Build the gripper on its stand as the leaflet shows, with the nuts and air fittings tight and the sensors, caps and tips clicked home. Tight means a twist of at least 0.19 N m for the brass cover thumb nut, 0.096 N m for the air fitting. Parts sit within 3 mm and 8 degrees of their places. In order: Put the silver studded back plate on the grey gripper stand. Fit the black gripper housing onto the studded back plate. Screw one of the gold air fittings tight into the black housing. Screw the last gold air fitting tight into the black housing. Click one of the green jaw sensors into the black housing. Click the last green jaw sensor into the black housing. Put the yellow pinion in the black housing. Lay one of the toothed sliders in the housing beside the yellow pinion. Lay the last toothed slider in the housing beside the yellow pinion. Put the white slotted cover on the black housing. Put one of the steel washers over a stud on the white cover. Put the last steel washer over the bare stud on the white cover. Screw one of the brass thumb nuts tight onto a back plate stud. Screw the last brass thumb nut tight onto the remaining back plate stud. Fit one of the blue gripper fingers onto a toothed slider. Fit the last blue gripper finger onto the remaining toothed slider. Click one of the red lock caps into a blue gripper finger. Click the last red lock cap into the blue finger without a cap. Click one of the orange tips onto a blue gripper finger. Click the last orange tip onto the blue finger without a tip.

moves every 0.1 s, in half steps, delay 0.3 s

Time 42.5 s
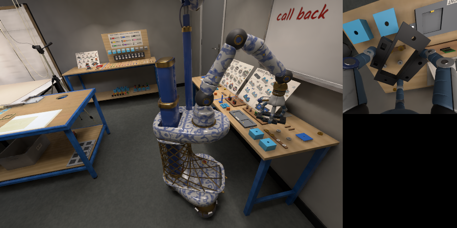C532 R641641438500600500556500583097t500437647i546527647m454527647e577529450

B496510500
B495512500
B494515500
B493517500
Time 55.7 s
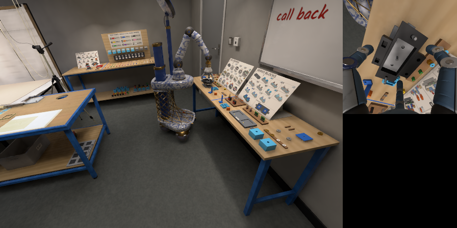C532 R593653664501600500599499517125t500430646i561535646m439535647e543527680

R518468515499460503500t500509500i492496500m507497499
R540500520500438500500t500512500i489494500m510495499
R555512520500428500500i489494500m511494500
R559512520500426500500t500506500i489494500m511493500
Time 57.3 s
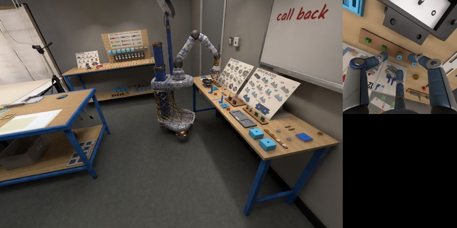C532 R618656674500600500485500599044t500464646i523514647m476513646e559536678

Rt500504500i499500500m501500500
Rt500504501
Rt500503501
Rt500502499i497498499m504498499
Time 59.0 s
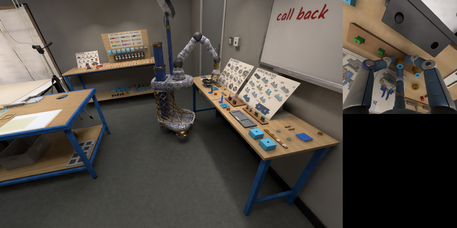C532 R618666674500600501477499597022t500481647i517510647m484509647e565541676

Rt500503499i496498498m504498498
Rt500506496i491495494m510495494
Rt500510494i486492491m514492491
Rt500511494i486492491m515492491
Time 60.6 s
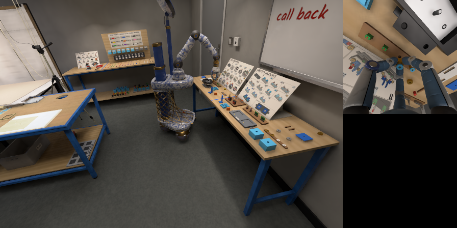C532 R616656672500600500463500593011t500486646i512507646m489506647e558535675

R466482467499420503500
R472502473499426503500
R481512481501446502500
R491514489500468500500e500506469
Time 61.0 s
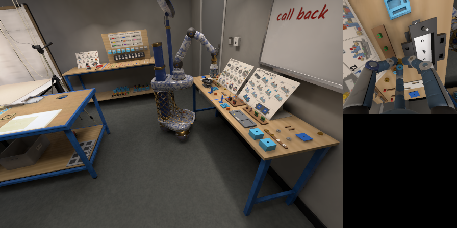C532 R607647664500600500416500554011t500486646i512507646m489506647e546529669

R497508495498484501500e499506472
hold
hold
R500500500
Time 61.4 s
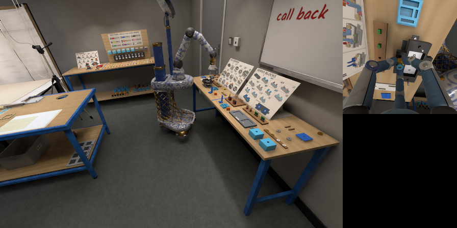C532 R603649660499600500401499515011t500486646i512507646m489506647e544529664

hold
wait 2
R502506499502500499500
R502514499
R502514499
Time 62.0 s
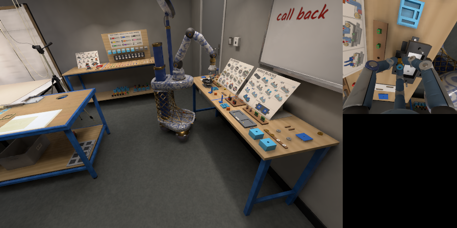C532 R603649659499600499401499512011t500486646i512507646m489506647e544530662

R500508500e504504488
R498504501e501502486
R497504502
R499504503
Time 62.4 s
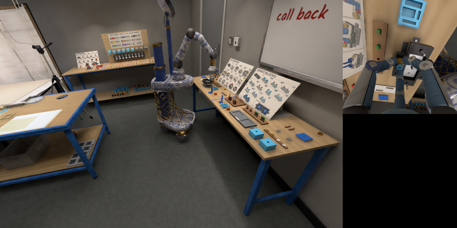C532 R603651659499600500401499512011t500486646i512507646m489506647e546530661

R500506500e503504489
hold
hold
Ri487493493m514491491
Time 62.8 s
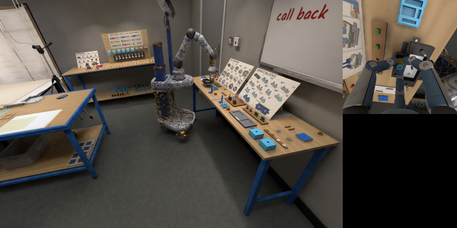C532 R603652660499600500401499512011t500486646i512507646m489506647e546531660

hold
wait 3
R500500500500512500500
R500502500500528500500e500504493
R502502499500556500500
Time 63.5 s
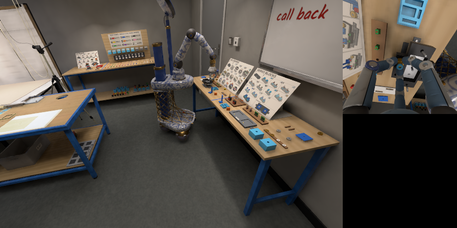C532 R603653660499600500401499512011t500486646i512507646m489506647e546531658

R502500499500584500500
R502500499500598500500
R502500499502604499500
R502500499500606500500
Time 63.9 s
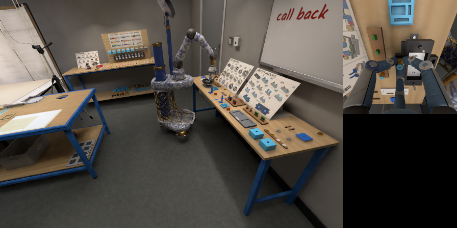C532 R603653660499600500410499543011t500486646i512507646m489506646e546532658

R502500499500606500500
R502500499500606500500
R500500500500606500500
R500500500500606500500
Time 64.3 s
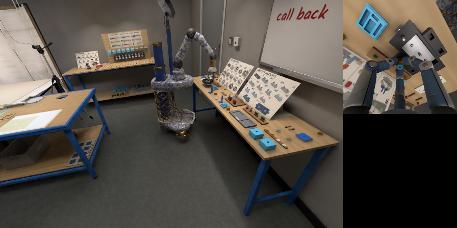C532 R603653659499600501467499594011t500486646i512507646m489507646e547531663

R502500499500606500500
R502500499500606500500
R500500500500604500500
R499500498500604500500
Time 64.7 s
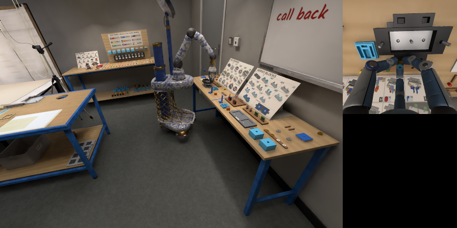C532 R603653659500600500546500589011t500486646i512506646m489506646e547530667

R499500498500606500500
R500500500500606500500e506502529
R500500500500606500500
R498500501500606500500
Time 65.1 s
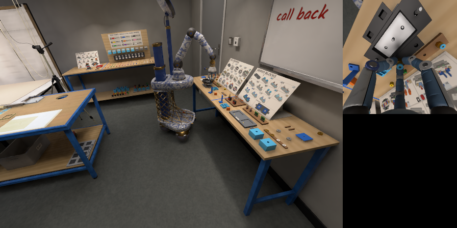C532 R603653659500600499596500528011t500486646i513506646m489506646e548530672

R498500501500604500500
R498500501500604500500
R498500501500606500500
R498500501501606502500
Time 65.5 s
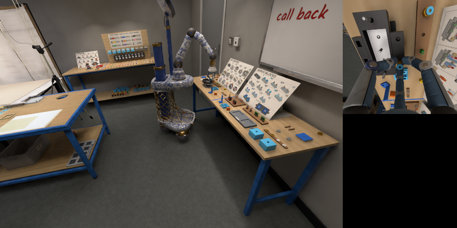C532 R602653659500600499586500450011t500486646i512506646m489506646e549530678

R499500503501604502500
R501502502500604500500
R501502502500606500500
R500500500500606500500e509508534
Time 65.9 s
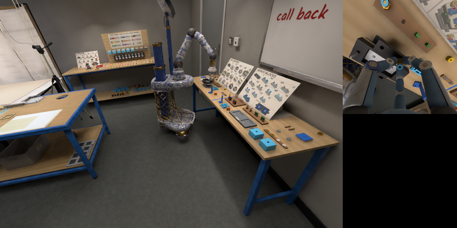C532 R602653659498600499523500403011t500486646i512506646m489506646e551531683

R500500500500606500500i486494493m512490492
R501502502500606500500
R501502502501604502500
R501502502501604502500
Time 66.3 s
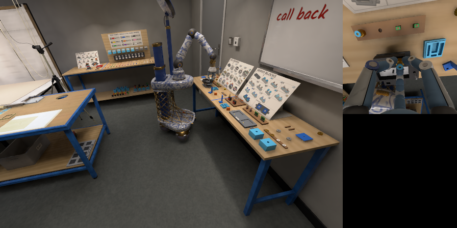C532 R602653659499600500446499416011t500486646i512506646m489506646e552532689

R501502502499606503500e512518542
R501502502499606503500
R501502502500602500500
R500502500500580500500e509518534
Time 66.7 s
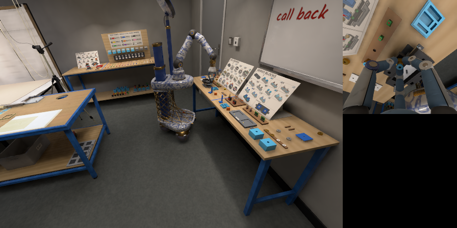C532 R603653659499600500402499481011t500486646i512507646m489506646e555535695

R500502500501556502500
R501502502500530500500
hold
hold
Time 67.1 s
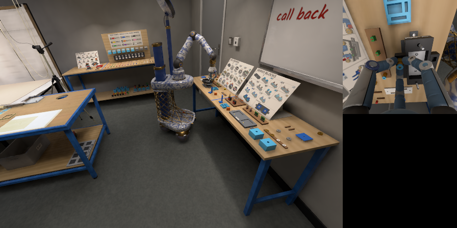C532 R603653659499600500412499547011t500486646i512507646m489506646e557539704

hold
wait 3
R500502500501500502500t500505498i493497497m507495497
Rt500501500i499500500m501500500
R500502500500498500500t500499500i501500500m499500500
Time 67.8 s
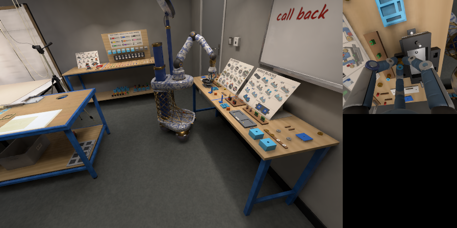C532 R603653659500600500416500555011t500486646i512507646m489506646e557540705

Rt500498500i501501500m499501500
Rt500498499i502501499m498501499
Rt500497499m498501499
R500500500t500495500i505503500m494503500
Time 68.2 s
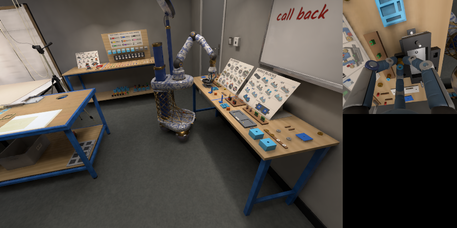C532 R603653659499600500417499555015t500485647i514507647m487507647e557540705

hold
Ri503502500
Ri501501500
R500500500500488500500t500499500
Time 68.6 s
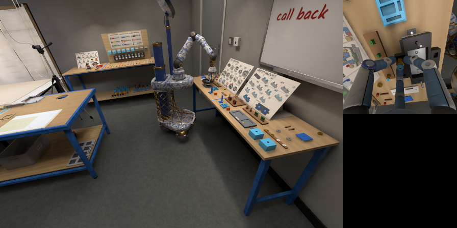C532 R603653660499600500416499555023t500480646i517509646m484509646e558540705

R500500500500466500500
R500498500500440500500
R500498500501414497500
R500498500501400497500
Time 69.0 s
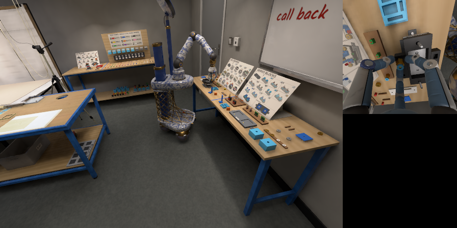C532 R603653659499600500413499548027t500479646i519511646m481510647e558540705

R499498498499396498500
R499498498499394498500
R499500498501396497500
R500500500501396497500
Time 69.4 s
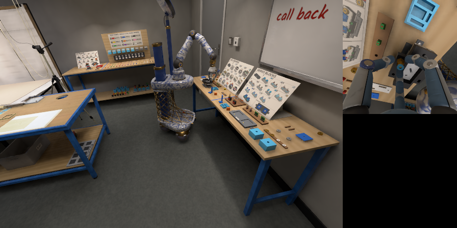C532 R603653660499600501401499484028t500478646i519511646m481510647e556536699

R500498500501394497500
R499498498499394498500
R501498497499396498500
R500498500499396498500
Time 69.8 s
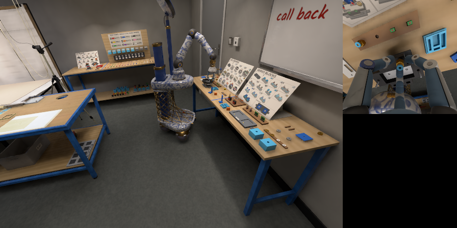C532 R603653660499600500443500418028t500478646i519511646m481510647e553533691

R500498500499394498500
R500500500500394500500
R500500500500396500500
R500498500502396499500
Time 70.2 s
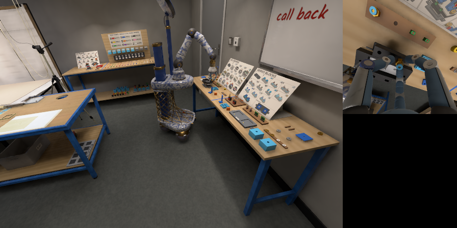C532 R603653659500600500520500402028t500478646i519511646m481510647e551531685

R499498498500394500500
R499500498499394498500
R500500500499396498500
R500498500500396500500
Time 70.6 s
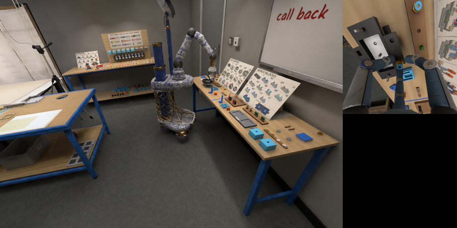C532 R603653659500600500585501447028t500478646i519511646m481510647e550530679

R502498499500394500500
R499500498499394498500
R499500498499396498500
R500500500500396500500
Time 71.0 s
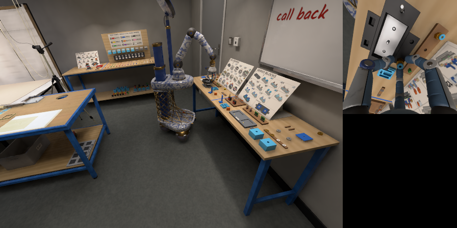C532 R603653659500600500597500525028t500478646i519511646m481510647e549530674

R500500500500394500500
R500498500499394498500
R499498498499396498500
R499500498498396501500
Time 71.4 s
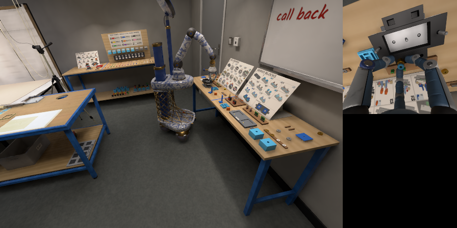C532 R603653659500600500549500587028t500478646i519511646m481510647e548530670

R500500500498394501500
R500500500500398500500
R499500498500406500500
R499500498499426498500t500504500i496498500m505498500
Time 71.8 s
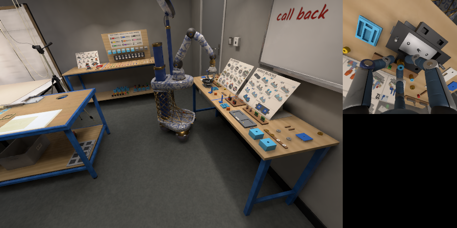C532 R603653659500600500471500596028t500478646i519511646m481510647e547530665

R500500500499454498500
R500500500500478500500t500504500i496497500m505498500
R500500500500492500500t500504500i496497500m501499499
Rt500504500i496497500
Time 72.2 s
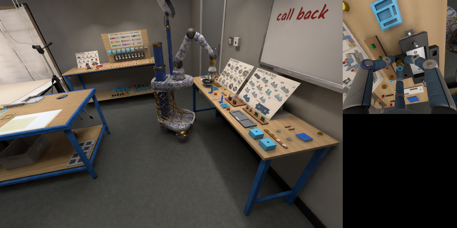C532 R603653659500600500420500560024t500480646i517510647m483510647e546531660

Rt500504500i495498500
Rt500504500i495498500
Rt500501500i499499499
Rt500503498i494496496m506497498
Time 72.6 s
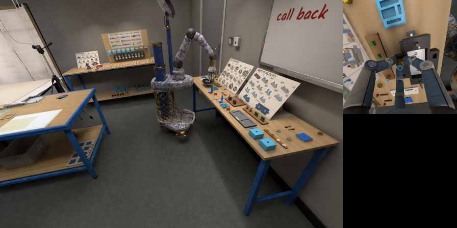C532 R603653659500600500416500554015t500486646i513507647m485508646e546531660

R500500500500514500500t500507496i489493493m511494495
R500500500500536500500t500510495i486492492m514493493
R500498500500564500500t500506497i490495495m508495496
R500498500502590499500t500507497e502496527
R500498500503604501500t500508496i488494493m509494495
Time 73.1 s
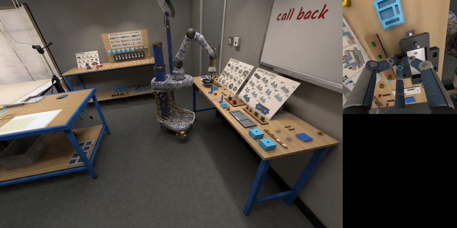C532 R603653659500600500421500561012t500487646i512506646m486508646e546531660

R500498500501608502500t500509495i486493492m510493494
R500498500500610500500m511493494
R501498502500610500500m511492494
R501498502502610499500
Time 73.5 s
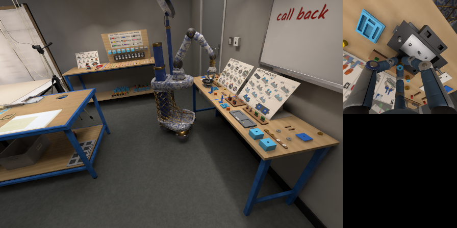C532 R602653659500600500478500598012t500487646i512506646m487508646e547530665

R502500499502610499500
R502500499501608502500
R502498499501608502500
R502498499501610502500
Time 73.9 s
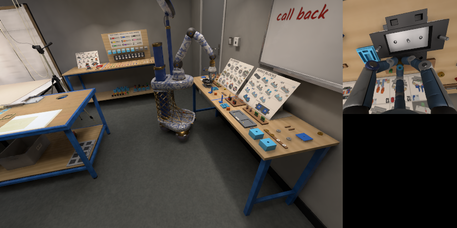C532 R602653659501600500559500581012t500487646i512505646m487508646e547530669

R500498500502610499500
R499500498500610500500
R499500498501610502500
R502500499501610502500e506504529
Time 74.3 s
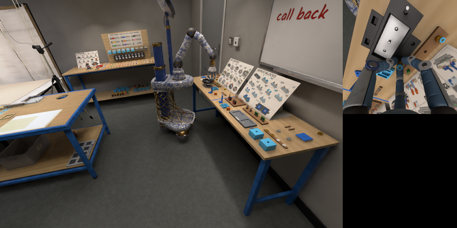C532 R602653659500600500599500511012t500487646i512505646m487507646e549530674

R500498500500610500500
R500498500500608500500
R500500500503608501500
R500500500503610501500
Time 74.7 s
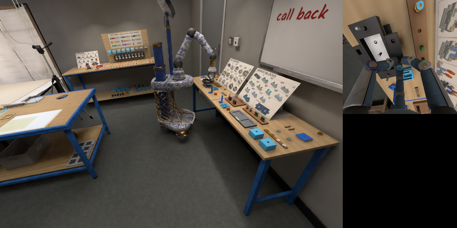C532 R603653659500600500574500433012t500486646i512505646m487507646e550530679

R498500501501610502500
R498500501501610502500
R500500500501610502500e509508534
R498500501501610502500i486495493m510492494
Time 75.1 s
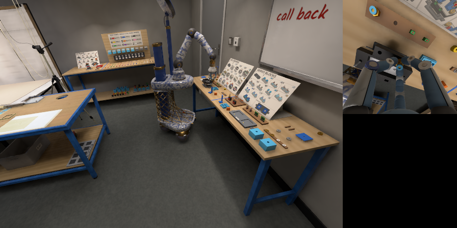C532 R603653659500600501500501400012t500487646i512505646m487507646e551531684

R498500501501608502500
R500500500501608502500
R500500500501610502500
R500500500499610503500
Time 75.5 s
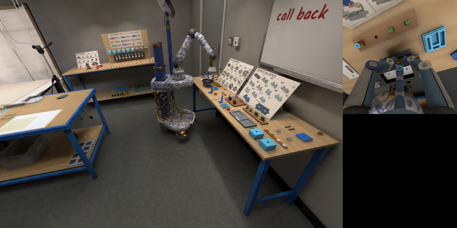C532 R602653659500600501425500434012t500487646i511505646m487507646e553533691

R500500500499610503500
R501500502501596502500
R500500500500572500500
R500500500500546500500e505512523
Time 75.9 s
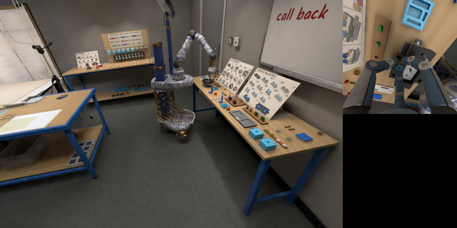C532 R602653659500600500401500511012t500487646i511506646m486507646e555536698

R500498500500520500500
Rt501507497i491496495m507495496
R500500500
hold
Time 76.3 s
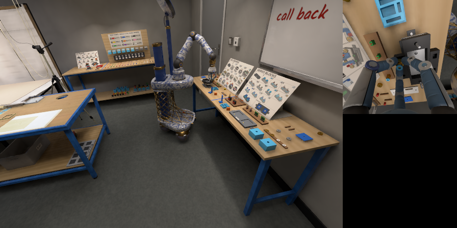C532 R602653659500600500417500556012t500487646i511506646m486507646e557539705

Rt501507497i491495495
hold
Rt500503499i495498498m504497498
Rt500500499i499500500m501500500
Rt500499500i501501500m499500500
Rt500498500i501501500m499501500
Rt500498500i502501500m498501500
Rt500497500i502501500m497501500
Rt500495500i506504500m496503500
Rm498502500
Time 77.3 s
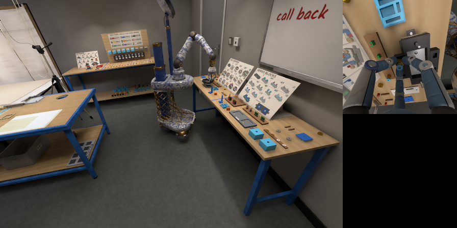C532 R602653659500600500417500556016t500484646i513507647m485508646e557540705

Ri504503500
hold
R500498500500488500500t500499500
R500498500500466500500m500501500
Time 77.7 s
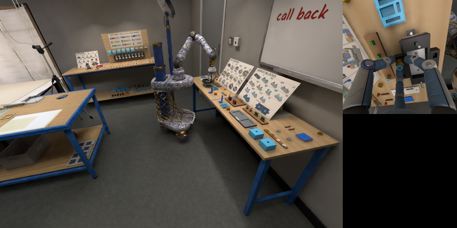C532 R602653659500600500417500556026t500479646i518510647m481510646e557540705

R500500500500440500500
R500500500499416498500
R499498498499400498500
R499498498499396498500
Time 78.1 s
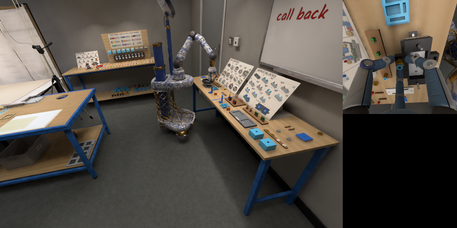C532 R602653659500600500408500540027t500478646i519511647m482511646e556539704

R500500500499394498500
R500500500499394498500
R500498500499396498500
R500498500499394498500
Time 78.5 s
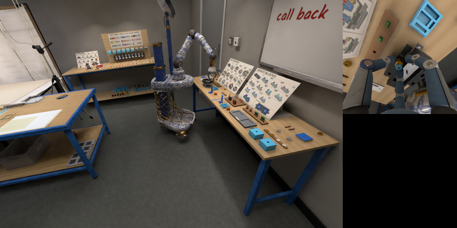C532 R602653659500600500406500467028t500478646i519511647m482511646e554535696

R500498500499394498500
R500500500500396500500
R500500500500396500500
R499498498499394498500
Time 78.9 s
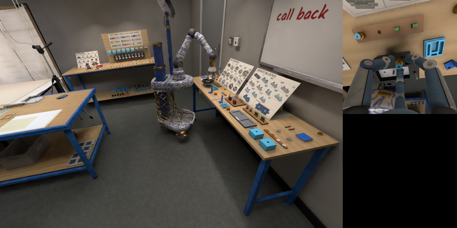C532 R602653659500600500460500408028t500478646i519511647m482511646e552532689

R499498498499394498500
R500500500499396498500
R500500500500396500500
R500500500498396501500
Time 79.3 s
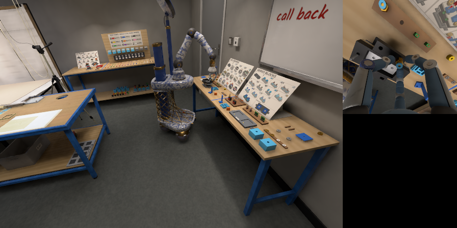C532 R602653659500600500538500408028t500478646i519511647m482511646e551531683

R502500499499394498500
R500500500499394498500
R499498498500396500500
R500498500500396500500
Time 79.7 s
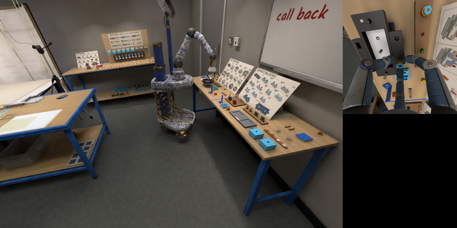C532 R602653659500600500593500463028t500478646i519511647m482511646e549530678

R500500500499394498500
R500500500497394499500
R500500500497396499500
R500500500500396500500
